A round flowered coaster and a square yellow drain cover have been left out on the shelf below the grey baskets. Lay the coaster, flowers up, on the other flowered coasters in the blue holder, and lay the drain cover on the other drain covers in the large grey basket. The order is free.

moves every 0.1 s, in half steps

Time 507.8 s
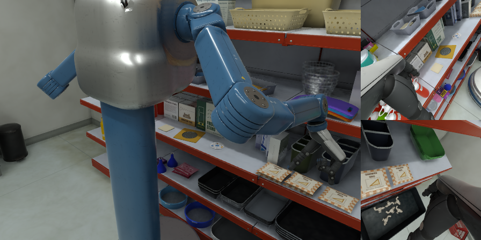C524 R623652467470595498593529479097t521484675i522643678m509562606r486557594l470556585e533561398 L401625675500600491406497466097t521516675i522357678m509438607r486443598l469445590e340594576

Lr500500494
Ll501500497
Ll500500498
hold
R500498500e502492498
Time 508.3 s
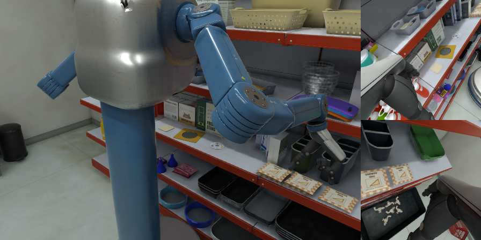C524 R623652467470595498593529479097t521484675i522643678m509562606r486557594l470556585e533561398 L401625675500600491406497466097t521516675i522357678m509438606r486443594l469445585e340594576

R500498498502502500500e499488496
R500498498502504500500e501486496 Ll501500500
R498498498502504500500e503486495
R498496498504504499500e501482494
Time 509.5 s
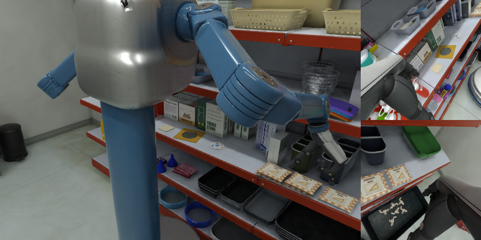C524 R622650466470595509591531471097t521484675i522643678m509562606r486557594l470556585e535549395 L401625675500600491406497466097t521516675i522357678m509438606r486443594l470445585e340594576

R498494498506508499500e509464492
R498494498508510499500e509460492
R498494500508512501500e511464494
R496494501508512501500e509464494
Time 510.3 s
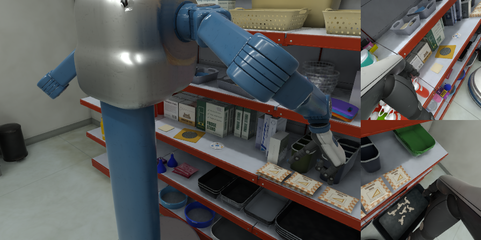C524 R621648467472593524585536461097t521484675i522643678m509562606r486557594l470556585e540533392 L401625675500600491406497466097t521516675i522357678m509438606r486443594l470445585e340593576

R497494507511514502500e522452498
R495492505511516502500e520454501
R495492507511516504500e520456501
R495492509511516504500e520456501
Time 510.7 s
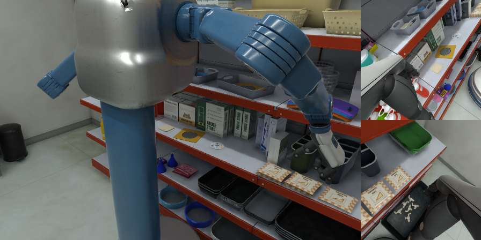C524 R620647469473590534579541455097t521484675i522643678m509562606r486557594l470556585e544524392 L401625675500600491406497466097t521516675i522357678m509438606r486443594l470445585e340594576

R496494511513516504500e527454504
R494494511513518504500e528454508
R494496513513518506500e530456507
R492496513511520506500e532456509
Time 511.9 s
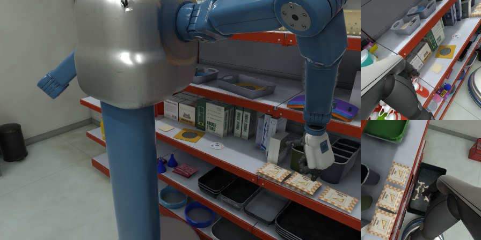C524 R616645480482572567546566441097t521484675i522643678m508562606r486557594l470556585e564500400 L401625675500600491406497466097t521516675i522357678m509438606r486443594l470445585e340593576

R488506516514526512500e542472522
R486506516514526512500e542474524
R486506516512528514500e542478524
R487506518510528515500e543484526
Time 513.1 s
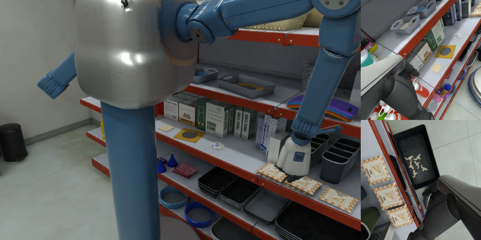C524 R609652488513553584484585449097t521484675i522643678m509562606r486557594l470556585e587492414 L401625675500600491406497466097t521516675i522357678m509438606r486443594l470445585e340594576

R477518506509534517500e538508524
R476518504509532517500e536510525
R476520500507532517500e534512523
R473522498507534517500e532516521
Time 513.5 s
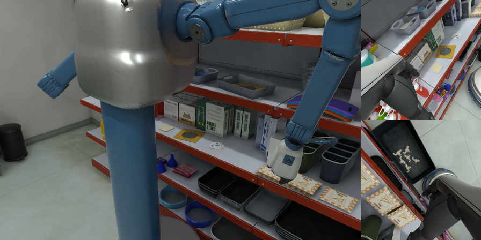C524 R605656488527551582463584460097t521484675i522643678m508562606r486557594l470556585e594494419 L401625675500600491406497466097t521516675i522357678m509438606r486443594l470445585e340593576

R473522496507534517500e529516520
R473520494505534517500e528516520
R474520492505534515500e523516515
R472522492505534515500e523522515
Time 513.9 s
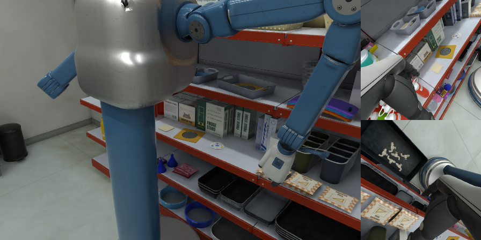C524 R601661487541552575445580475097t521484675i522643678m509562606r486557594l470556585e599498423 L401625675500600491406497466097t521516675i522357678m509438606r486443594l470445585e340594576

R472522488505534515500e520522513
R471520484505534515500e518518511
R471520484503532516500e516522512
R471520482503532516500e516522512
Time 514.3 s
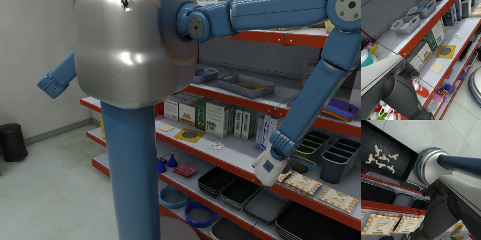C524 R596665483551555566432573492097t521484675i522643678m508562606r486557594l470556585e603502425 L401625675500600491406497466097t521516675i522357678m509438606r486443594l470445585e340594576

R469520483502532514500e513522508
R471518480502532514500e511524508
R471516480502532514500e509522507
R470516477502532512500e509520505
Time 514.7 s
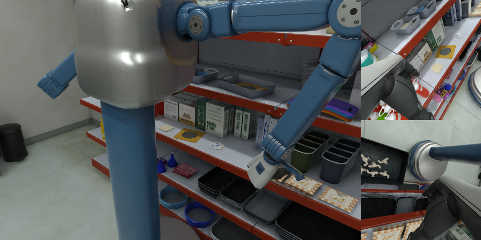C524 R591669478560560554425566509097t521484675i522643678m509562606r486557594l470556585e606507427 L401625675500600491406497466097t521516675i522357678m509438606r486443594l470445585e340593576

R468516477500530512500e507524505
R470514477500528510500e507522505
R470514477500528510500
R472514476502528510500
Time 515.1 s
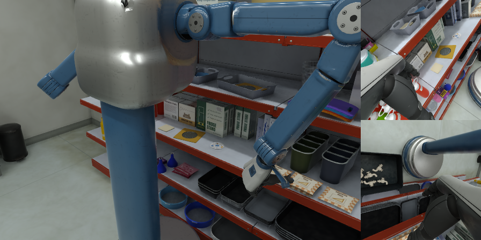C524 R585673472565565541424560525097t521484675i522643678m508562606r486557594l470556585e607512428 L401625675500600491406497466097t521516675i522357678m509438606r486443594l470445585e340594576

R472512476502528510500
R472512474499526508500
R470510475499526508500
R472508476499524506500e504518501
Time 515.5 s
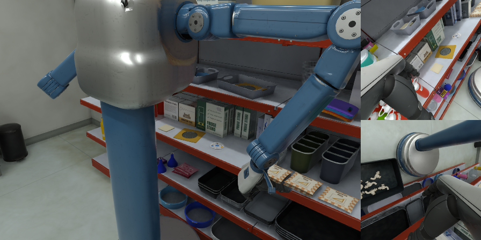C524 R580675467567568530426556538097t521484675i522643678m508562606r486557594l470556585e607516427 L401625675500600491406497466097t521516675i522357678m509438606r486443594l470445585e340594576

R474508478499522506500e507518503
R474508476499522506500
R476506478499520506500
R478504479499520504500
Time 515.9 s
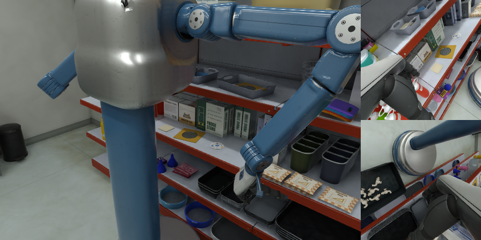C524 R576677462567571519430553549097t521484675i522643678m509562606r486557594l470556585e607519427 L401625675500600491406497466097t521516675i522357678m509438606r486443594l470445585e340594576

R479504481499518504500
R479504483499516504500
R481504483499514504500
R483502482499514504500
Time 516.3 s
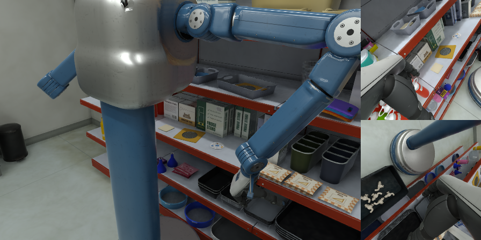C524 R571679457567574510435551557097t521484675i522643678m509562606r486557594l470556585e606521427 L401625675500600491406497466097t521516675i522357678m509438606r486443594l470445585e340594576

R485502484498514502500
R486500488498512502500
R488502490500510502500
R491500491500508502500
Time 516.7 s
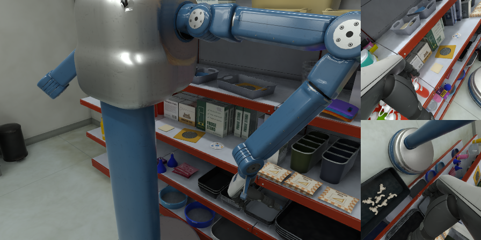C524 R569679454566575504439550562097t521484675i522643678m508562606r486557594l470556585e606523426 L401625675500600491406497466097t521516675i522357678m509438606r486443594l470445585e340594576

R491500493498506500500
R493500495498504500500
R495500497
R497498496500502500500
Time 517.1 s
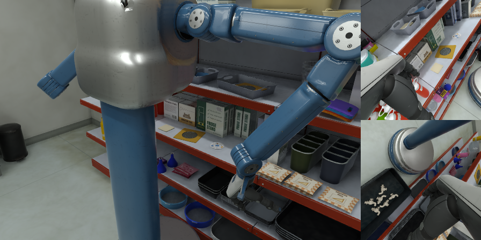C524 R568680453566575502441550563097t521484675i522643678m509562606r486557594l470556585e605524426 L401625675500600491406497466097t521516675i522357678m509438606r486443594l470445585e340594576

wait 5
R498498502
hold
hold
hold
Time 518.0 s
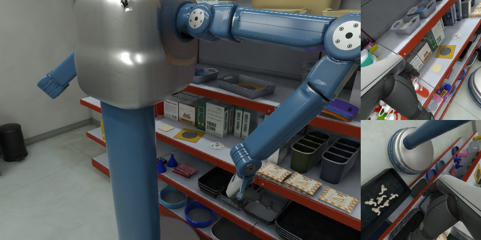C524 R567679453566575501441550563097t521484675i522643678m508562606r486557594l470556585e605524426 L401625675500600491406497466097t521516675i522357678m509438606r486443594l470445585e340594576

R495500521501502504500t500503501i500499500 L506508497500502500500t500497501i500501500
R491500544501504506500t500506501i500495500 L513518492502504500500t500494501i500505500
R485502573500504510500t500509501i500493500 L520530489502506498500t500491501i500507500
R482502590500506512500t500510501i500494499 L524536486504508497500t500490501i500506499
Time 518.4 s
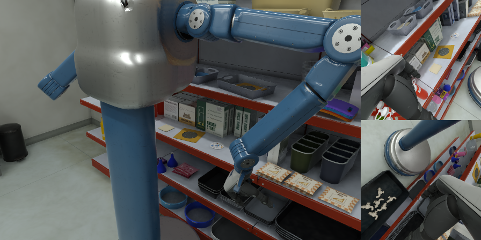C524 R565680462562578500440547565085t522492677i522634680m508562606r486557594l470556585e605525426 L404629674500600492405498469084t522508677i522366680m509438606r486443594l470445585e341595574

R478502605500508514500t500510500 L532544483504510497500t500490500
R477500611503508516500t500511500i500495499 L535550478506510497500t500489500i500505499
R476502613503508516500t500511500i500493500 L539554478505512495500t500489500i500507500
R476502613503508516500t499511500i499490500 L541556475505512495500t500489500i500510500
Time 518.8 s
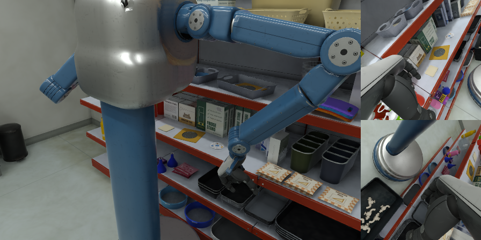C524 R560681484554584497440541568068t522505677i522626679m508562606r486557594l470556585e605531427 L412640670502600495403500477067t522494677i522374679m509438606r486443594l470445585e345597570

R476504613505508515500t500511500i500490500 L543556475503512495500t500489500i500510500
R478502613505510517500t500511500i500491500 L545554477505510495500t500489500i500510500
R475502611505510517500t500510499i500491497e489562506 L547552478505510495500t500491499i500509497e533524476
R476502613505510515500t500509495i500490491e491568509 L547550480505508495500t500491495i500510491
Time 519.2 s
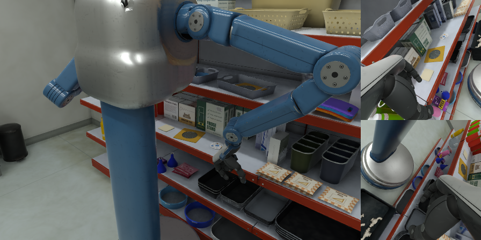C524 R554682506544590495440533573047t521519676i521613677m508562606r486557594l470556585e604543428 L421651665503600497401503484047t522481676i522387677m509438606r486443594l470445585e350601566

R475504609507510515500t500509488i500490485e491574518 L551548480503508495500t500491488i500510485
R478502613507510515500t501509483i502491482 L551546480503506495500t500490483i501509482
R475502611507510515500t500504489i502491487 L554544481503506493500t500495489i502509487
R476502613507508515500t501503492i502491493 L556542481503504493500t501497492i502509493
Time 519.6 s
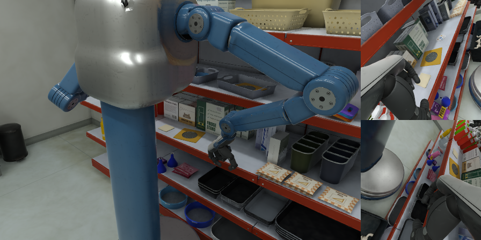C524 R549683526535593495442526577031t522529661i523601658m508562606r486557594l470556585e602559433 L431660662506600499401506488030t522471661i523399658m509438606r486443594l470445585e356606564

R477504611508510515500t501505494i501491498 L558540483t501496494i501509499e523514492
R477502611508510515500t501508495i500496500 L560538484503502495500t501492495i500503500e501502506
R475502609508510515500t501510497i500497500 L561534486503502493500t501490497i500503500e501504508
R473502612508510515500t500502501i501497499m500500499r500500499 L561534486t500498500i501504498m500500499r500500499l500500499
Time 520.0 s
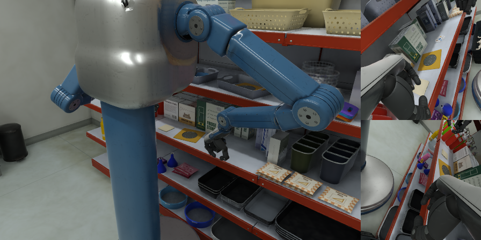C524 R543684551524597497445516582019t523538655i524594656m509562605r486557594l470556585e601575443 L445669659509600500401509490018t523462655i524406657m509438606r486443594l470445585e358608565

R475502609508512515500t500496500i500499500m500501500 L563530488501498494500t500505500i500502500r501500500l501500500e524518498
R477504609508512515500t500497499i500499500 L565528488501498494500t500503500e506508511
R477504609510512515500t501503499m500500501 L567526487503496493500t501497500m500500501e510510511
R475502609512512514500t501505499i500498499 L567524489t501495499i501502499m500500501r499500500e523518504
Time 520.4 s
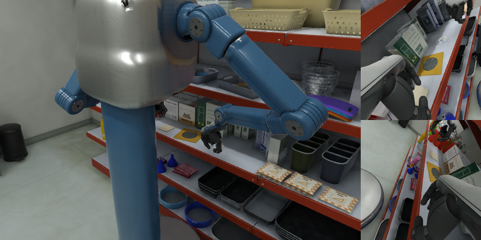C524 R538685574514599501452506587020t524537655i524593656m509562605r486557593l470556584e598590455 L459675657511599501401511488019t524463655i524408657m509439605r487443594l470445585e361611567

R475502607512512514500t501510498i501491497m500500497r500501497l501500497 L567522489501496494500t501490497i501508497m500500497r499499497l500499497e516514514
R477502607512512512500t500503500i500499500m500501500r500500501l501500500 L567522489501496494500t501497500i500499500m500499500r499500500l499500500e513512518
R475504607512512512500t500503499i500498499m500500499r500500499l501500500 L565524489501496496500t500497499i500502499m500500499r500500499l500500499e526520508
R473504606512512512500t500498501i499504502m500500502r500500502l500500502 L567522489503494495500t500502501i499495501m500500502r500500502l500501502e526520510
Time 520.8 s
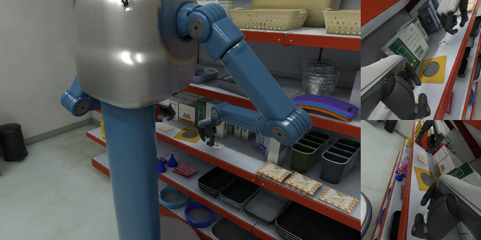C524 R532686596504600506459496591013t524542654i525590655m509562604r486557593l470556584e593602468 L473680656513599501402513486012t524458654i525410655m509438604r486443593l469444584e366615570

R474504605512512512500 L563520490r500500501l501500501e513514520
R476502605512512512500 L557520491501496494500
R477502597512512510500i500501500 L547516492i500499501
R479502584511512508500 L539512492501498496500
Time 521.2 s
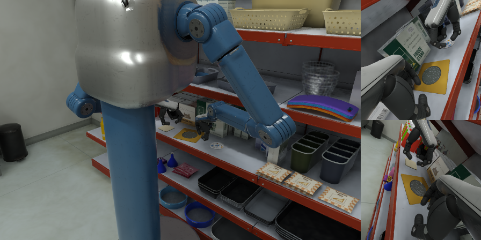C524 R527687617497599512467488594015t524541654i524592657m509562605r486557594l470556585e586612482 L485684654516599502403516484015t524460654i524407656m509439605r486443594l470444585e371619572

R486502561511508506500 L530508495502498498500e516510501
R490500540509506505500 L521504495502498498500e504504510
R497502519 L510502496e497500509
Le496500503
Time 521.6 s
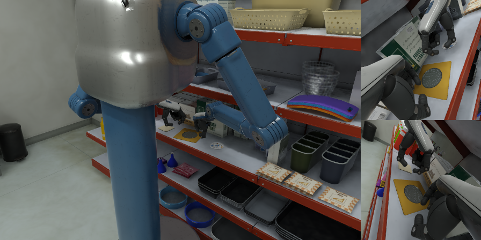C524 R525687625494599516471483594015t524541655i524592657m509562605r486557594l470556585e582617488 L489685654516599503403516483015t524460654i525407657m509439605r486443594l470444585e373620573

hold
R499498496
hold
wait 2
R499500496
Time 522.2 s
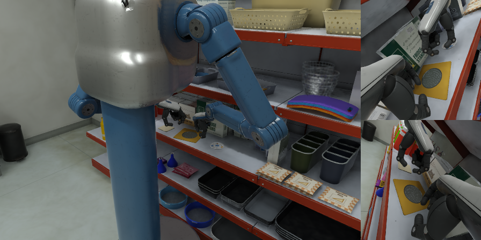C524 R525687625495598517471482594015t524541655i524592657m509562605r486557594l470556585e582617487 L489685654517599503403517483015t524460654i525407657m509439605r486443594l470444585e373620573

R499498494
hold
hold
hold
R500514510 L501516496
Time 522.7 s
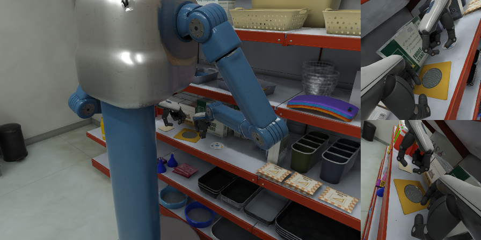C524 R525687625495598517471482594015t524541655i524592657m509562605r486557594l470556585e582617487 L489686654517599503403517483015t524460654i525407657m509439605r486443594l470444585e373620573

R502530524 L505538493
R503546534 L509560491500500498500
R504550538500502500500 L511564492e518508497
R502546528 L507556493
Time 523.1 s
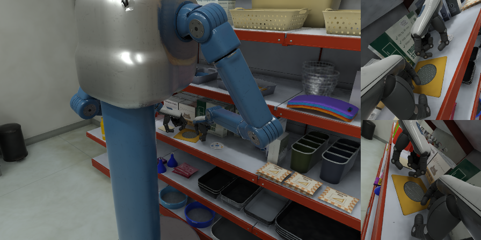C524 R526697632494599516472483594015t524541655i524592657m509562605r486557594l470556585e579619493 L491698653517598502403517483015t524460654i525407657m509439605r486443594l470444585e375621574

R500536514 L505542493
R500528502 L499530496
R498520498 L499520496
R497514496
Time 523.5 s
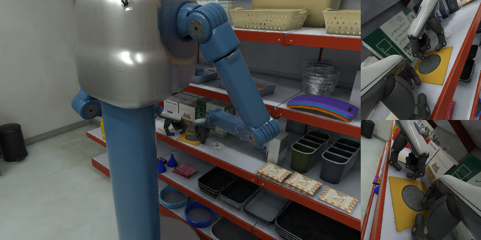C524 R526701633495599516472483594014t524542652i524592657m509562605r486557594l470556585e578620496 L491702652517598503403517483014t524458652i525407657m509439605r486443594l470444585e376621574

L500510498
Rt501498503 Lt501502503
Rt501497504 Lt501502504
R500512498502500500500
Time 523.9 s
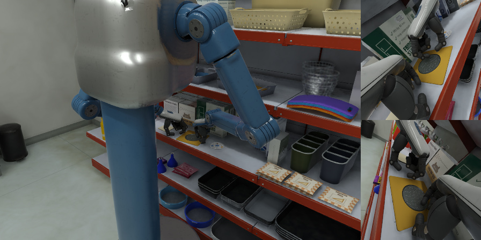C524 R526701633495599516472483594014t524542652i524592657m509562605r486557594l470556585e578620496 L491702652516599503403517483013t524458653i525407657m509439605r486443594l470444585e376622574

R500504498t502496505 L502498498t501503505e490498504
R500490498 L501480496e474490516
R504474489t502495505 L505462483e469486509
R512458474t501496503 L512446464e481486483
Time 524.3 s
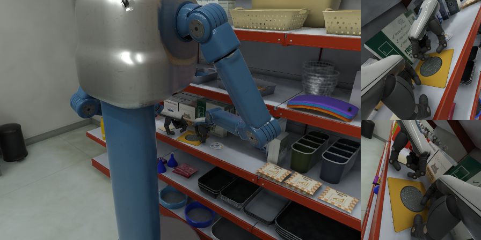C524 R527698632495599516472483594017t526539657i524592657m509562605r486557594l470556585e578620495 L492698650517599502403517483016t525461657i525407657m509439605r486443594l470444585e373620576

R520452460t499500499 L515446455t500499498
R525458453t499502498 L516456459e496492476
R524468460t499502497 L510474472e491494495
R520478472 L506488489e493498505
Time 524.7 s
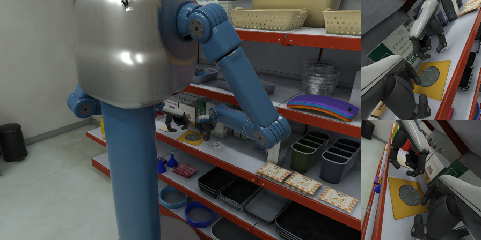C524 R531690624495598517472482594016t525540655i524592657m509562605r486557594l470556585e583615486 L494690643517598503403517483015t525459655i525407657m509439605r486443594l470444585e372619571

R510486486 L500496500500500500500e497500507
R505494493
hold
R498498498
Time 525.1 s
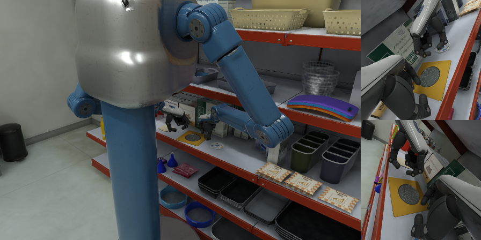C524 R532689623495598517472483594016t525540654i524592657m509562605r486557594l470556585e585614485 L494690644517598503403517483015t525459655i525407657m509439605r486443594l470444585e371618571

hold
hold
L500500498
hold
L500500498
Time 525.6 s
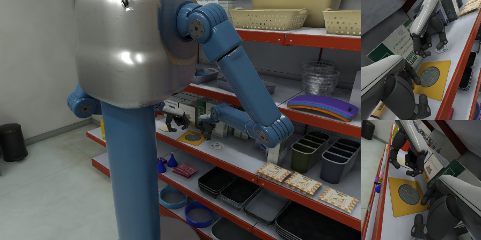C524 R532689623495598517472483594016t525540654i524592657m509562605r486557594l470556585e585614485 L495690644517598503403517483015t525459655i525407657m509439605r486443594l470444585e371618571

hold
hold
R493512497500502500500 L502514500500502500500
R487528494500504500500 L505530503500504500500
R481542493500506500500 L505544505500506500500
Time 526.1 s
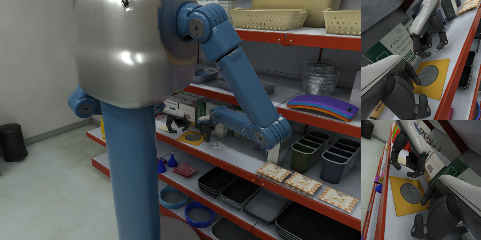C524 R531693622495598517473483595016t525540654i524592657m509562605r486557594l470556585e583615484 L495694644517599503403517485015t525459655i525407657m509439605r486443594l470444585e372619573

R481546493500506498500 L503548506500508498500
R487540494500504498500 L500542502
R491530495 L500530500
R498520498502502500500 L501520496
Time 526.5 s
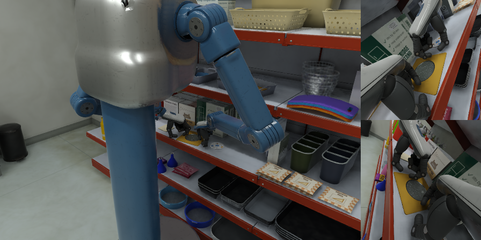C524 R529701622496599516475483595016t525540654i524592657m509562605r486557594l470556585e577618484 L496702645518598502402518488014t525459654i525407657m509439605r486443594l470444585e371620579

R499516496 L501516496e510506496
R500510498 Lt499501501
L500514498500500500500
R500506500t500499502 Lt500502503
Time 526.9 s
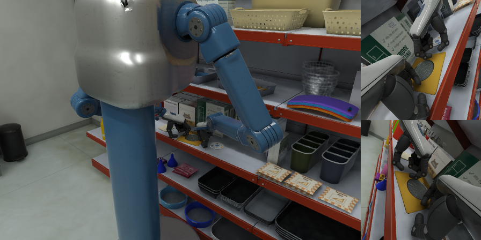C524 R529702622496599517476483596014t524542653i524592657m509562605r486557594l470556585e576619484 L496702645517599502402517488014t524458652i525407657m509439605r486443594l470444585e373621578

Rt500499503
Lt500502504
R498506500t500498503 L499508496t500503505
R494504503 L498504490
R491504506t500498503 L502504488
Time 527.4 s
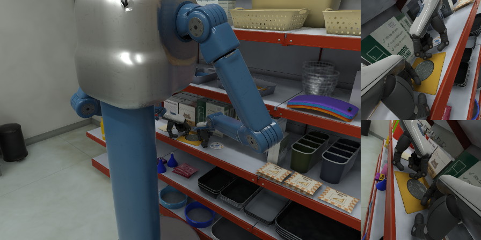C524 R528701622496599516476483596015t524541654i524592657m509562605r486557594l470556585e576619484 L496702644516599502402517487013t523457654i525407657m509439605r486443594l470444585e373621578

R487504508t500498503 L506506487t501504504
R487506506e495504509 L510506486t503504504
R486506504 L510506486t503504504
R488506504 L510508486
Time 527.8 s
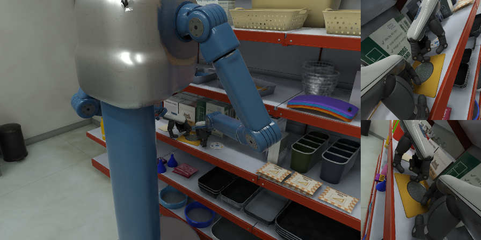C524 R527701623496599516476483596016t522540655i524592657m509562605r486557594l470556585e576620486 L497702643517599502402517488016t522460655i525407657m509439605r486443594l470444585e374621577

R488506504 L508510487t505502503
R490508504t504501502 Lt506501502
R492508501t505502502 Lt508499502
Rt506503502 Lt509498501
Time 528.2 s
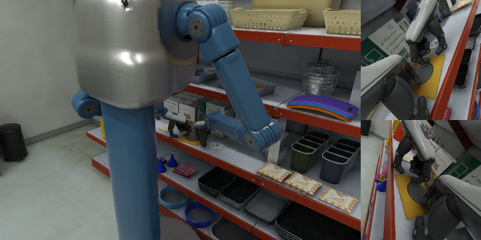C524 R526701624496599516476484596019t520537656i524592657m509562605r486557594l470556585e575620486 L498701643516599503402516488018t520463656i525407657m509439605r486443594l470444585e374621577

Rt507504501
Rt508505501 Lt510497501
Rt508506500 L504510487t510496501
R490506500t508506500 L504508487t511495501
R490504500t509507500 L504506487t511495500
R490500500 L502502488t512494500
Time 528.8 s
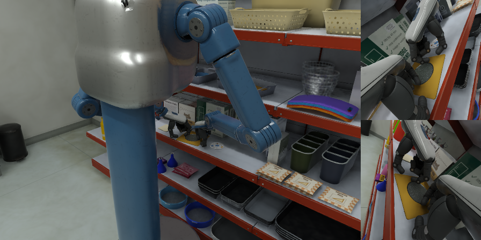C524 R526701624496599516475484596018t522538656i524592657m509562605r486557594l470556585e576620486 L498701643516599503402516489019t522463656i525407657m509439605r486443594l470444585e374621577

R490496500t510508499 L504498487t512493499
R488492500t509508498 L504494487t512492499
R488490500t509509497 L504492485t511491498
R486490500t509511496 L501492484t510489497
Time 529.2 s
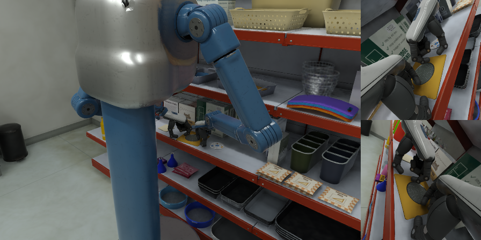C524 R526700623496599516475484595020t524537657i524592657m509562605r486557594l470556585e576620485 L498701643517599502402517489020t525464658i525407657m509439605r486443594l470444585e373621577

R484492499 L499494482t509488495
R477494494t508513495 L495496481t509487495
R472494490t508513494 L492496475t508487494
R478498479t496498500 L482498479t495501500
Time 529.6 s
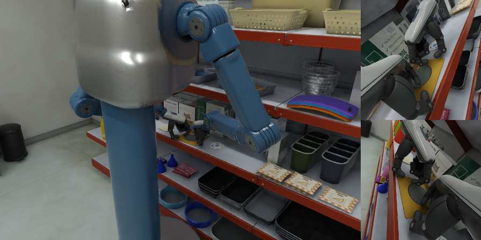C524 R523699622496598517476483595008t532548652i524592657m509562605r486557594l470556585e574620484 L497700640517598502402518488008t533452653i525407657m509439605r486443594l470444585e372620575

R478498475t493493502 L478498475t492506502e486486476
R475500472 L473500474t493507502e482484477
R473500472t497496501 L473500472t496504501e480482477
R475500474 L473500472
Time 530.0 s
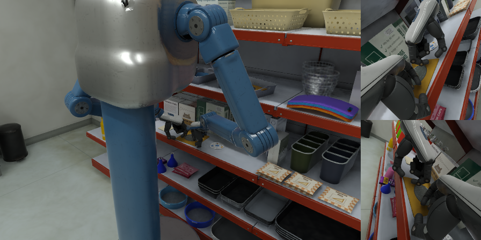C524 R519699617496598517476483596014t525542654i524592657m509562605r486557594l470556585e570621479 L492700635517598502402518488014t525459655i525407657m509439605r486443594l470444585e368616570

R475498474 L475498474
R478498477 L478498477
R481498481 L483500481
R486498486 L488500486
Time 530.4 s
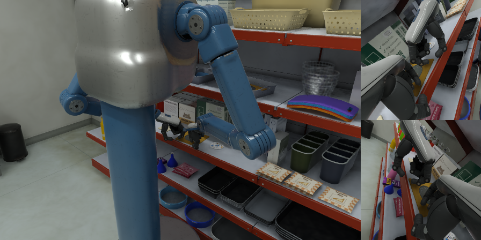C524 R515699613496598517476483596015t525541655i524592657m509562605r486557594l470556585e567621475 L488700630518598502402518488015t524459655i525407657m509439605r486443594l470444585e364613567

R490500489 L490500489
R495506493 L495504495
R497510496 L495510497
R503510495 L494510501
